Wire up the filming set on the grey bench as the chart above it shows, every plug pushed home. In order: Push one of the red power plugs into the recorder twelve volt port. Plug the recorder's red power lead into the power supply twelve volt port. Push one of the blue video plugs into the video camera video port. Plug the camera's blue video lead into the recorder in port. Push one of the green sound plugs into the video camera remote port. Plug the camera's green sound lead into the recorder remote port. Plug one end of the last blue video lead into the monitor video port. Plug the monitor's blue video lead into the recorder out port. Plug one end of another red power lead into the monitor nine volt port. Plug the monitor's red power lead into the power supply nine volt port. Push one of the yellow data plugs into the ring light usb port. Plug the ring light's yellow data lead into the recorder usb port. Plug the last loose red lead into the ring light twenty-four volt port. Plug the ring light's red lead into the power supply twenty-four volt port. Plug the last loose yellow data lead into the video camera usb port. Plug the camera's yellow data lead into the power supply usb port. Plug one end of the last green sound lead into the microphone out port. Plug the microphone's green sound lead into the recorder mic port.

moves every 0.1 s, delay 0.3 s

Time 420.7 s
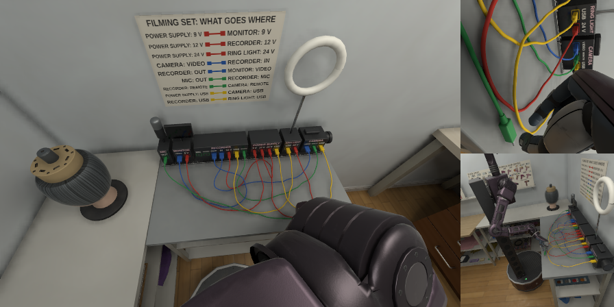C552 R579664311565576501502497600004t513527603i513551604m505537562r492534555l482533549e582604232 E465552

Rt500506500i501493500
R499501500t501506500i501493500
Rt501504500i501493499
Rt501505498i501492497r500500499
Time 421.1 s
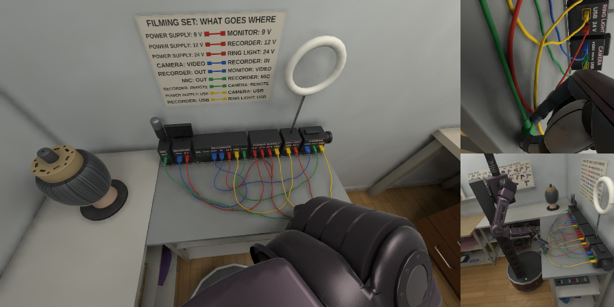C552 R579669311564576501502497600004t512527605i513551606m505537562r492534556l482533550e579606233 E465552

Rt502509496i502488495m500500497r500500497l500500498
Rt502510496l501500498
Rt502510497i502488496
Rm500500497r500500498l501501498
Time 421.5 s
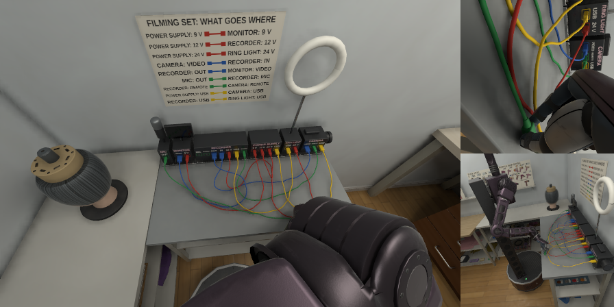C552 R579669311564576502502497600002t511529605i513550607m505537562r492534556l482533550e579606233 E465552

Rr500500498
hold
R499496499t502512497i503485495m500500497r500500498l500500498
R499487499t502512496r500500498
R496474500499496500500t501511497i502487496r500500498l500500498
R491462500500490500500t501508498i500492497m500500498r500501498e521481496
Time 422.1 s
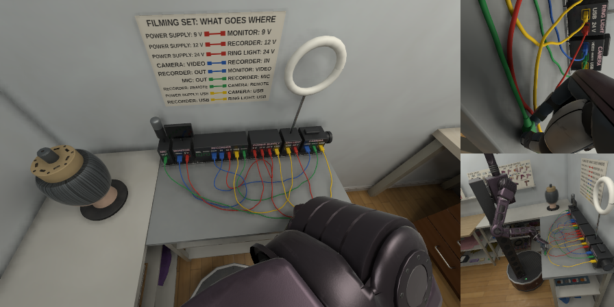C552 R579669311564576502502496600001t512530604i513550606m505537557r492534551l483534547e579606233 E465552

R486457501500486500500t501507498l500501499e525476497
R480457503500483500500t502509497i501491497m500501500e524476501
R473465507500482500500t502511497i501490497r500501499e519484507
R464477511500481499500t502512496i502489496m500501500e512497516
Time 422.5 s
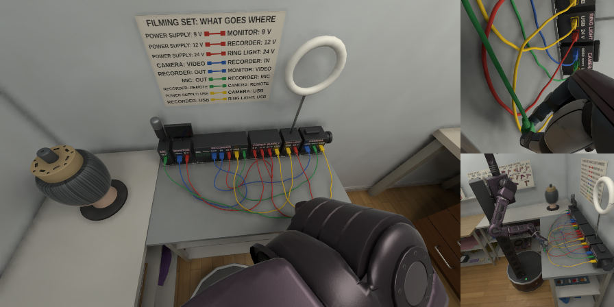C552 R577659311564577505495497600001t512529605i514548606m505537555r492534549l482534544e584601232 E465552

R458488516500481499500t502513496i502487495m500500499l500501499e505508524
R453496520500482500500i502486495e499515529
R450500522500482501500m500500499r499501499e495519533
R450501522500481500500
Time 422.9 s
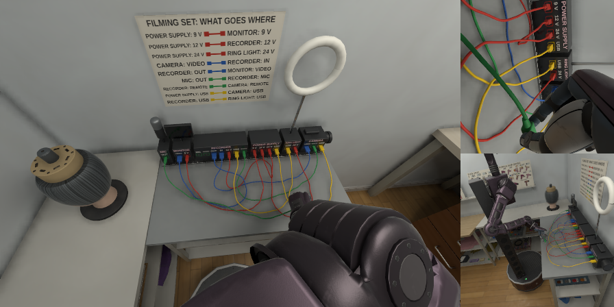C552 R566644314561577522469497595002t512529605i513549606m505538554r492535548l482534544e592595235 E465552

R451501521500481500500
R451501521500481500500
R450501522500481501500
R450501522499482501500
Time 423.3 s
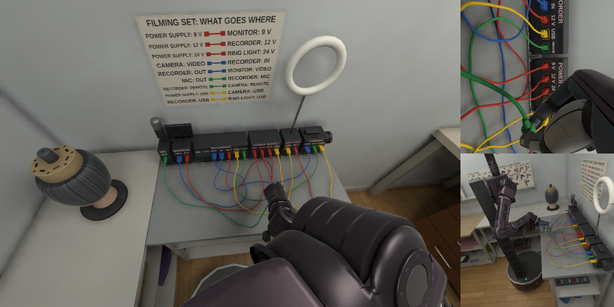C552 R546644323553576537445497584002t512529605i513548606m505538553r491536547l482535543e590603248 E465552

R451501522499482501500
R451501522500481501500
R451501522500481501500
R451501522500481501500
